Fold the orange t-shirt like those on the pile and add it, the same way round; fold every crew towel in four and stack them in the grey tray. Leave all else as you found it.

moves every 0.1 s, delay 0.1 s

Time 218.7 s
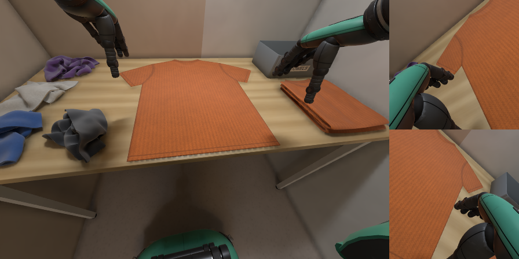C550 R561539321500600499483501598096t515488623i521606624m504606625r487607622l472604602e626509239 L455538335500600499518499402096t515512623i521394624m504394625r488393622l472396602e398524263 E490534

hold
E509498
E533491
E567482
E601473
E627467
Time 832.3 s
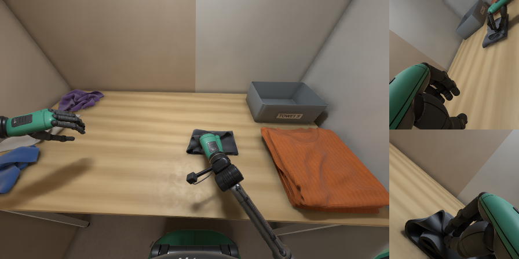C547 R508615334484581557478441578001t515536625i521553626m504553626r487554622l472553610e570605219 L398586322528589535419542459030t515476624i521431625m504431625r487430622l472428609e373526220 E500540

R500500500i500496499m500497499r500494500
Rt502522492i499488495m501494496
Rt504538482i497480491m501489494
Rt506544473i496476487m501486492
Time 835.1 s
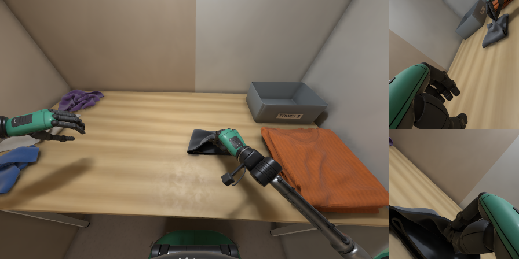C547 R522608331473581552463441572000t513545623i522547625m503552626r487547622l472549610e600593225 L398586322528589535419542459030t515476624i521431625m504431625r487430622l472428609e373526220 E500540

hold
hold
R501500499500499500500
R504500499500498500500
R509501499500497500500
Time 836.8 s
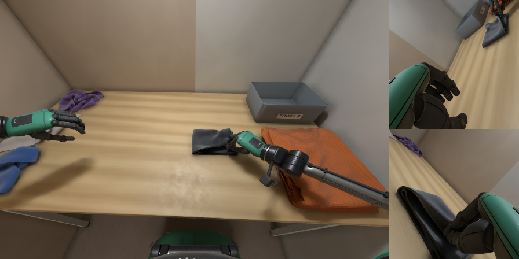C547 R538613329462583540442445560000t514545623i522547625m503551626r487547622l472549610e624560236 L398586322528589535419542459030t515476624i521431625m504431625r487430622l472428609e373526220 E500540

R505503500499498500500
R502502499
hold
hold
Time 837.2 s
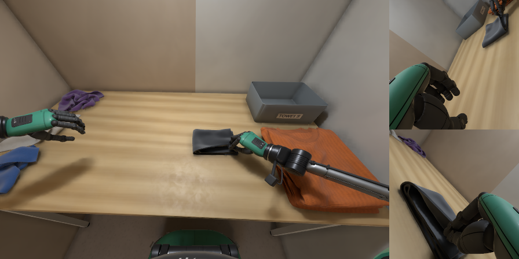C547 R540614329461584539441445559000t514545623i522547625m503551626r487547622l472549610e626555240 L398586322528589535419542459030t515476624i521431625m504431625r487430622l472428609e373526220 E500540

hold
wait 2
R501503499
R502506498
hold
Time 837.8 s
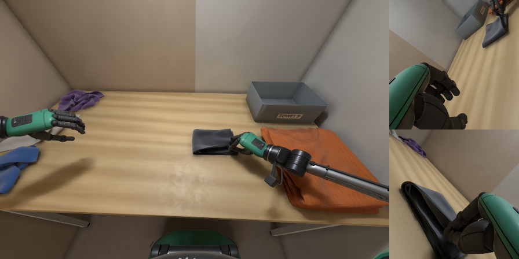C547 R540615329461584538440445559000t514545623i522547625m503551626r487547622l472549610e626555239 L398586322528589535419542459030t515476624i521431625m504431625r487430622l472428609e373526220 E500540

hold
R500501500
hold
hold
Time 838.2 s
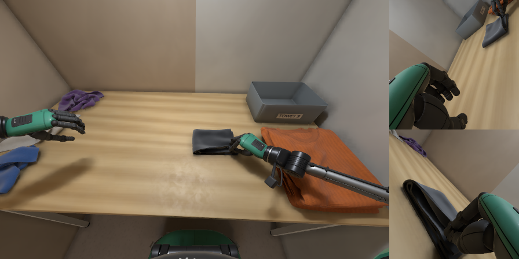C547 R540616328461584538440445559000t514545623i522547625m503551626r487547622l472549610e626555239 L398586322528589535419542459030t515476624i521431625m504431625r487430622l472428609e373526220 E500540

R502499499
R502498498t506529484i498487494m501492495r500505501l499504500
R503498497t503503496i500504499m501506498r500511500l499514501
R503498497t501481501i501517501m501513500r499518500l500521500
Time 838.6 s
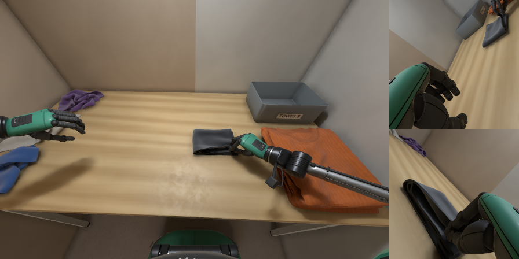C547 R541616328461584538440445559000t514545623i521549625m503552626r487548622l472550609e626555239 L398586322528589535419542459030t515476624i521431625m504431625r487430622l472428609e373526220 E500540

R503498497t501475502i501518500m501517500r500520501
R502498497t501477502m501515500r501512500l501508499
R502498497t500491501i499508500m500507500r501506499l501505499
R503498497t500499500
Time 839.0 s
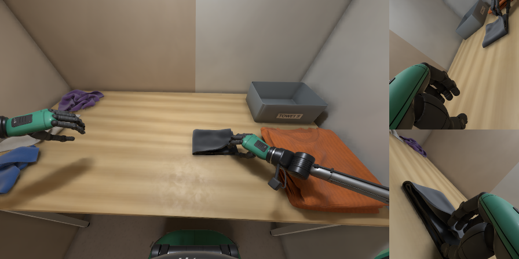C547 R542615326461584538440445559032t515522624i521568626m504570625r487569622l472570609e626554238 L398586322528589535419542459030t515476624i521431625m504431625r487430622l472428609e373526220 E500540

R503498497
R503499497r500501500
hold
hold
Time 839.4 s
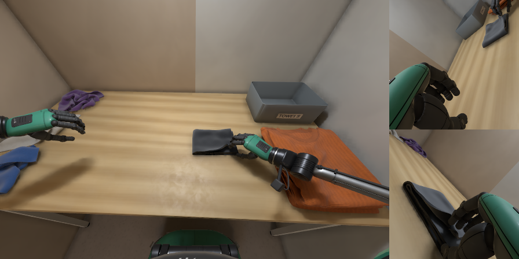C547 R543615325461584538440445559032t515523625i521570626m504571625r487571621l473573609e627552237 L398586322528589535419542459030t515476624i521431625m504431625r487430622l472428609e373526220 E500540

hold
R507497494
R512493490
R508489491499497499500
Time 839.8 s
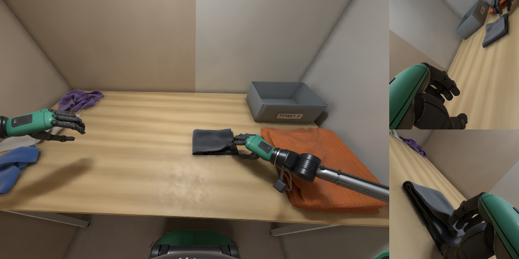C547 R545614324461584538441445559032t515523625i521570626m504571625r487571621l473573609e627551236 L398586322528589535419542459030t515476624i521431625m504431625r487430622l472428609e373526220 E500540

R502487496498496498500
R500485500498495497500
R500486500497496497500
R500484501497496497500
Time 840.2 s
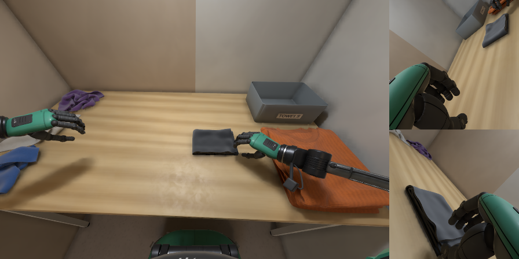C547 R547609322462586534436448557032t515523625i521570626m504571625r487571621l473573609e629543236 L398586322528589535419542459030t515476624i521431625m504431625r487430622l472428609e373526220 E500540

R498482501497496498500
R498484501498496498500
R499490501
R500496501499499499500
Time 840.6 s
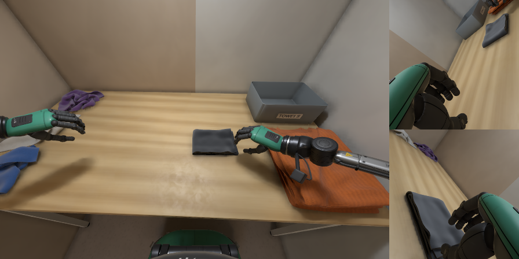C547 R546603323463588530432452555032t515523625i521570626m504571625r487571621l473573609e629539236 L398586322528589535419542459030t515476624i521431625m504431625r487430622l472428609e373526220 E500540

hold
R500500500
hold
Rt500497500i500503500m500503500r500503500l500503500
R498499501500500499500t500495500i500505500m500505500r500505500l500505500 L501499501500499500500
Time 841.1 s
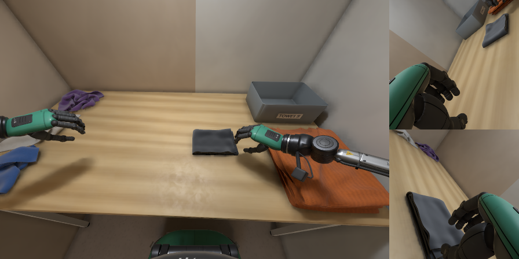C547 R546602323463588529431453555032t515523625i521570626m504571625r487571621l473573609e629539237 L398586322528589535419542459030t515476624i521431625m504431625r487430622l472428609e373526220 E500540

R496498502499498498500 L503498502
R492496504498496496500 L505496504499497500500
R489495506498495494500 L508495505498496499500
R485495509497494491500 L510494508498494499500
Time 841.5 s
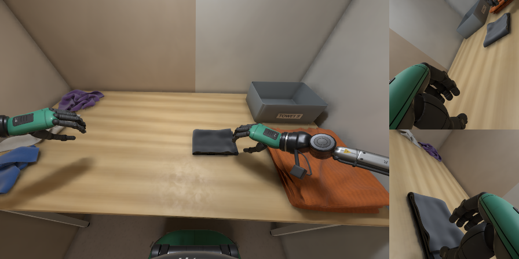C547 R544601324465590527428456553041t515518625i521575626m504575625r487576621l473578609e629539239 L399586322527589536420542457030t515476624i521431625m504431625r487430622l472428609e373526220 E500540

R482495511496492489500 L513492510498493499500
R479495512495491488500e490502535 L515491511498492499500
R477495512495490487500e486499540 L516490511498491499500
R476495513495490487500 L516490512498490499500
